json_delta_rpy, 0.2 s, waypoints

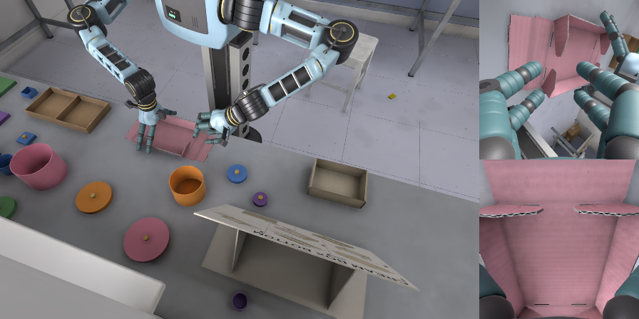R 418 77 14, 0 0 -100, -97 -23 0, 112, tips 19 -94 113, 19 94 113, -19 94 113, -19 -94 113. L 373 258 86, 25 -67 -70, 37 -60 71, 34, tips 19 25 131, 19 -25 131, -19 -25 131, -19 25 131. Base. Camera 790 680 781, -47 -32 -82, -56 83 -1

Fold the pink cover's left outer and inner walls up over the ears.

{"right": {"position": {"x": -0.5, "y": 0.7, "z": 1.4}, "thumb": {"thumb_x": 0.0, "thumb_y": 7.0, "thumb_z": 5.0}, "index": {"index_x": 0.0, "index_y": -7.0, "index_z": 5.0}, "middle": {"middle_x": 0.0, "middle_y": -6.0, "middle_z": 5.0}, "ring": {"ring_x": 0.0, "ring_y": 7.0, "ring_z": 5.0}}, "left": {"position": {"x": 0.1, "y": -0.1, "z": -0.2}, "rotation": {"roll": 0.1, "pitch": 0.0, "yaw": 0.0}, "grip": 0.31, "thumb": {"thumb_x": 0.0, "thumb_y": -0.8, "thumb_z": -0.1}, "index": {"index_x": 0.0, "index_y": -0.4, "index_z": 0.1}, "middle": {"middle_x": 0.0, "middle_y": -0.4, "middle_z": 0.1}, "ring": {"ring_x": 0.0, "ring_y": 0.1, "ring_z": -0.3}}}
